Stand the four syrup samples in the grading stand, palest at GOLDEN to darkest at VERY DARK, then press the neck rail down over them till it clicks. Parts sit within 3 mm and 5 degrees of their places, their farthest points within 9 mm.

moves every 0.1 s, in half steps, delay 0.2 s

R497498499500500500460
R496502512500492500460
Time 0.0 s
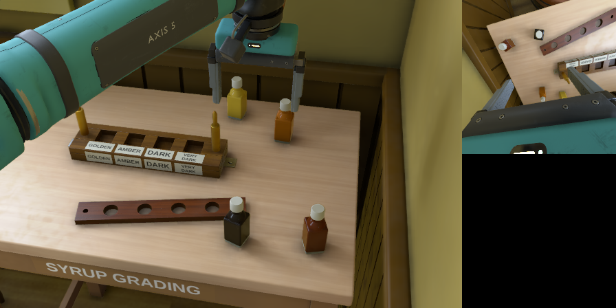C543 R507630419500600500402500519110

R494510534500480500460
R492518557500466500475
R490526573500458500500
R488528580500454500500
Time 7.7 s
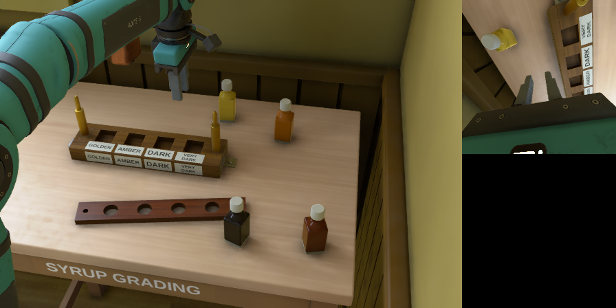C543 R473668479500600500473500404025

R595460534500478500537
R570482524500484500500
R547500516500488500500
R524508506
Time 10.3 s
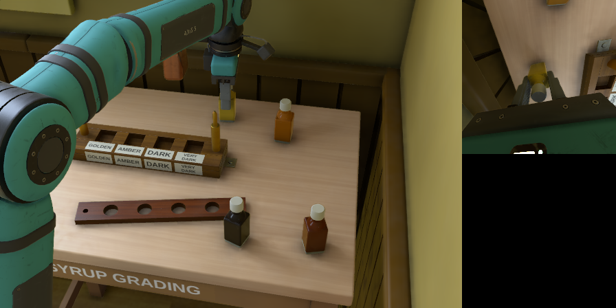C543 R495680487500600500490500401033

R457450483
R429452472500502500500
R404462462500504500500
R388468456500506500500
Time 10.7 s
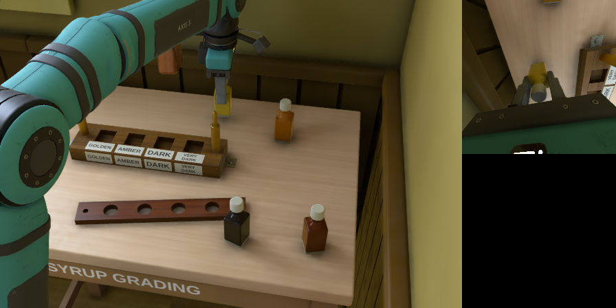C543 R490674485500600500490500401033

R379474453
R375476450500504500500
R375476450500504500500
R375476450500506500500
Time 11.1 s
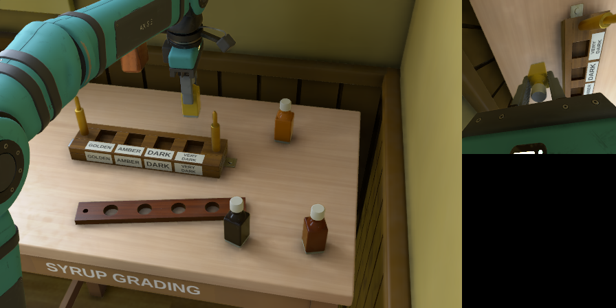C543 R471670478500600500487500401033

R375476450
R376476452501506502500
R380478452
R388482456499504503500
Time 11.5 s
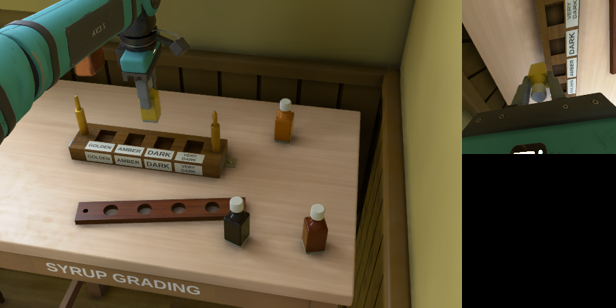C543 R451667470501600500484501401033

R408498463498504501500
R431512471
R459524482
R479524491
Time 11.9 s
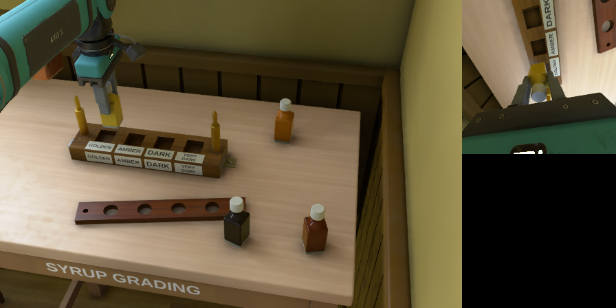C543 R436666464501600500482500402033

R492516495501500502500
hold
hold
hold
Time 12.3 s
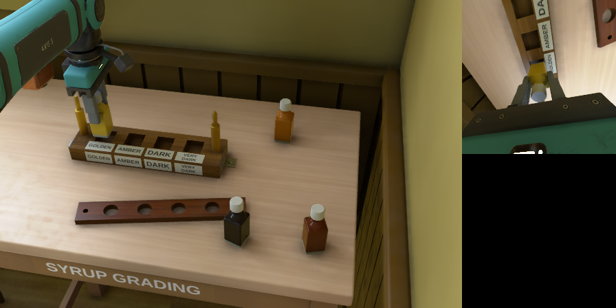C543 R432670463500600500481500402033

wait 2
R502496499
R504496499
hold
R501498497
hold
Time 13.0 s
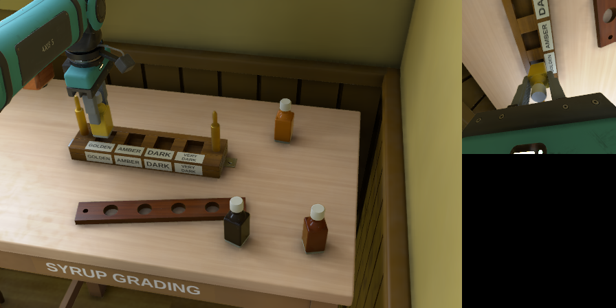C543 R432670463500600500481500402033

hold
R499498498
R501502497
R501506497
R501510497
R499510498
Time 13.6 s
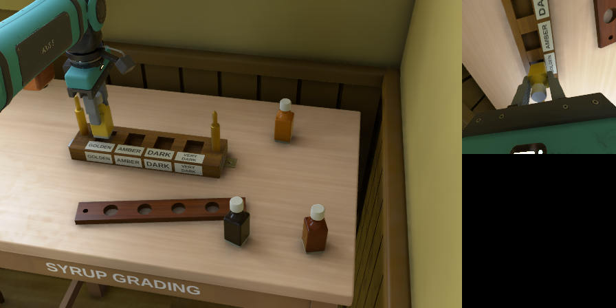C543 R433670463500600500481500402033

R499510498
R500510500
R502512499
R499496498
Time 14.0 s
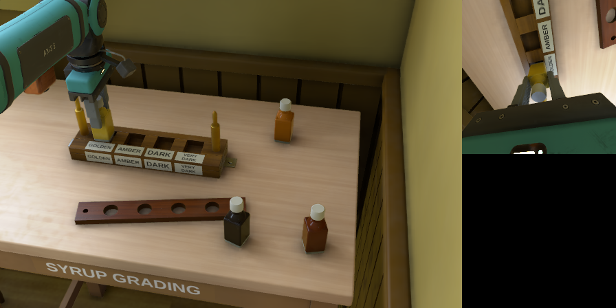C543 R433672463500600500482500402033

hold
hold
R501496497
hold
hold
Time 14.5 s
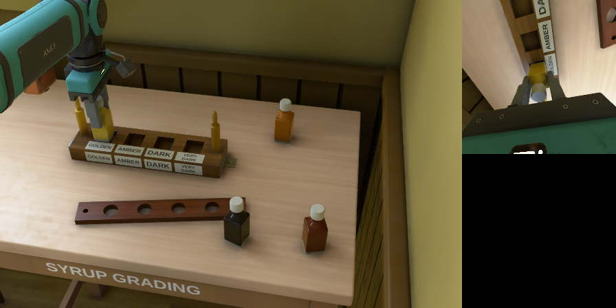C543 R432672463500600500481500402033

R499492498
R499488498
R499488498
hold
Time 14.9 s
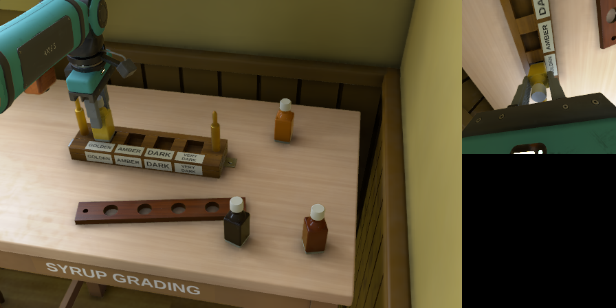C543 R433672463500600500481500402033

hold
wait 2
R502500499
R503504501
R503508501
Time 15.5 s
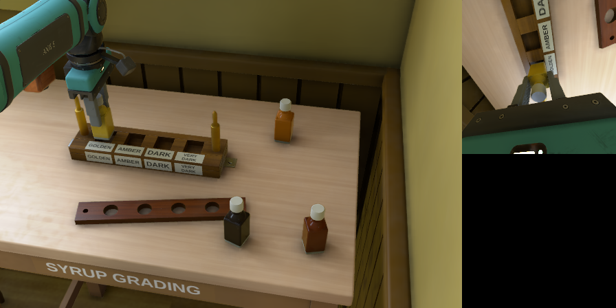C543 R433671463500600500482500402033

R502510499
R500510500
R499510498
R499510498
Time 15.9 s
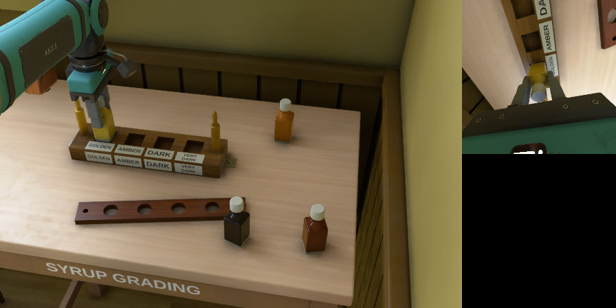C543 R433673463500600500481500402033

R499510498
hold
R499504498500500500529
hold
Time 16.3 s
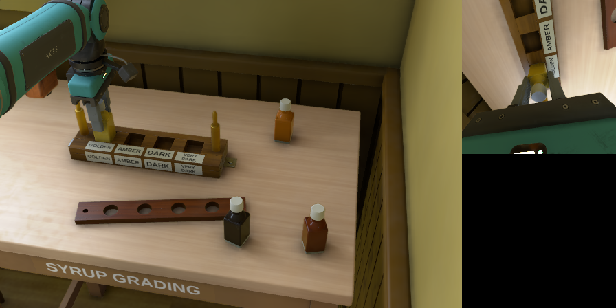C543 R433675463500600500481500402033

hold
hold
hold
hold
